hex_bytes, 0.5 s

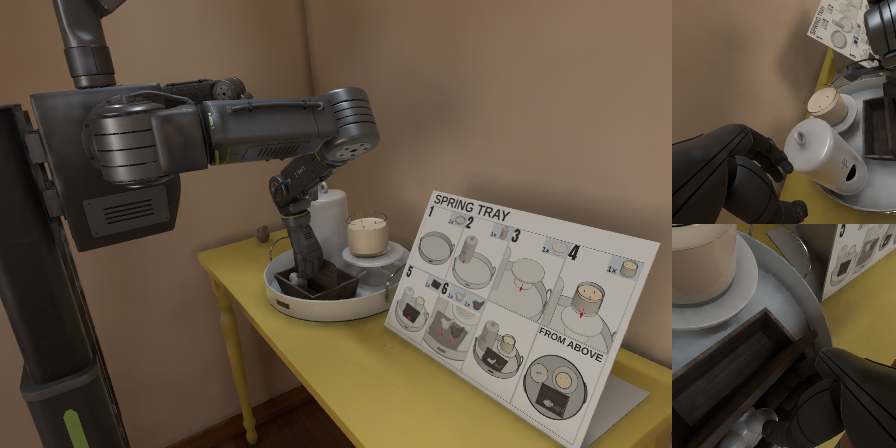R -115 426 962, -33 85 40, 60 52 -61, 20, tips 13 23 105, 18 56 105, 4 55 105, -10 56 102, -23 57 92. L -184 198 1188, 1 100 5, -99 0 14, 28, tips 13 -19 104, 18 -59 105, 3 -59 105, -11 -60 102, -23 -62 92. Base. Camera 517, -3 32 95, 100 10 0

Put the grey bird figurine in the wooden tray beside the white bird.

687AFB38F800800800B5C8007D88008008268007F382D8008008268007FF824800429877B838424CCB43A70800800800800800800800800800800800800800800800800800800
